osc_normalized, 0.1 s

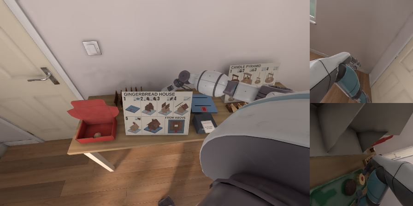R 626 -485 830, 47 -3 -88, 9 100 1, 35, tips 23 20 140, 23 96 141, 9 55 93. L 536 462 1077, 81 -12 -57, -14 -99 0, 119, tips 21 14 152, 30 -130 154, 6 -130 154. Base. Camera 135 -46 1508, 53 -38 -76, -58 -81 0

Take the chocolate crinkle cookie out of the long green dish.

[0.000, 0.000, 0.000, -0.001, 0.004, 0.001, 0.42, 0.000, 0.000, 0.000, 0.000, 0.000, 0.000, 0.000, 0.000, 0.000, 0.000, 0.000, 0.000, 0.000, 0.000, 0.000, -1.00, 0.000, 0.000, 0.000, 0.000, 0.000, 0.000, 0.000, 0.000, 0.000, 0.000, 0.000, 0.000]
